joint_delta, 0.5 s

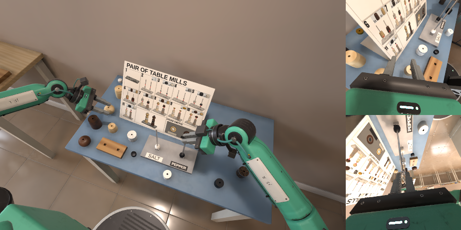R joints 72 42 -64 110 -73 69 -35, 524 -49 212, -10 70 -71, -99 -14 0, 12. L joints 60 84 -69 114 -62 45 -49, 532 347 127, 35 -66 -67, -88 -47 0, 40. Torso joints 581. Base. Camera 242 -109 806, 50 21 -84, 45 -89 4

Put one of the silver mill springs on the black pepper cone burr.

R443509463496460450454488 L501500501500500501501500 T499 B500500500
